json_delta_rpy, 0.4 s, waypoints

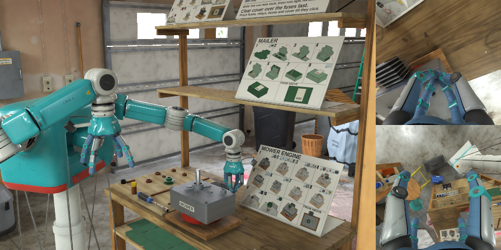R 386 -326 444, 1 1 -100, 0 100 1, 126, tips 0 -73 123, 72 0 123, 0 72 123, -72 0 123. L 609 267 160, 1 0 -100, 97 -22 1, 0, tips 0 4 122, 8 0 122, 0 -7 122, -8 0 122. Base. Camera 906 -1187 751, -31 93 -21, 95 32 -2

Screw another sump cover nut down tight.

{"right": {"position": {"x": 1.6, "y": 0.6, "z": -0.4}, "rotation": {"roll": 0.0, "pitch": 0.1, "yaw": 0.0}, "index": {"index_x": -0.1, "index_y": 0.0, "index_z": 0.0}, "ring": {"ring_x": 0.1, "ring_y": 0.0, "ring_z": 0.0}}, "left": {"position": {"x": -0.3, "y": 0.9, "z": -7.5}, "rotation": {"roll": 0.0, "pitch": 0.2, "yaw": 0.0}, "grip": 0.17, "thumb": {"thumb_x": 0.0, "thumb_y": 13.8, "thumb_z": 1.9}, "index": {"index_x": 9.1, "index_y": 0.0, "index_z": 1.1}, "middle": {"middle_x": 0.0, "middle_y": -11.4, "middle_z": 0.9}, "ring": {"ring_x": -9.2, "ring_y": 0.0, "ring_z": 2.0}}, "base": {"forward": 0.0, "left": 0.2, "turn_left": 0.0}}
